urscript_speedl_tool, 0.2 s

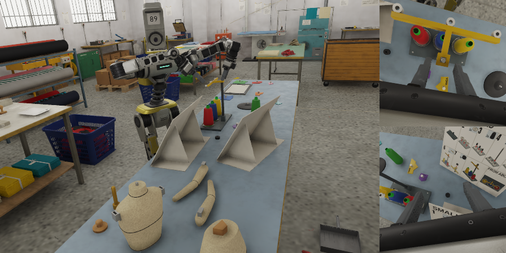R 43 336 1546, 70 71 8, 12 -1 -99, 75. L 196 398 1824, -33 93 13, 36 0 93, 42. Base. Camera 712, -2 37 93, 100 6 0

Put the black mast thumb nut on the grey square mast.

speedl(in_tool([0.000, 0.000, 0.000, 0.00, 0.00, 0.00]), a=5) # right
rq_move(80) # right
speedl(in_tool([0.051, -0.006, -0.229, 0.00, 0.00, 0.00]), a=5) # left
rq_move(157) # left
set_base([0.000, 0.000, 0.00])
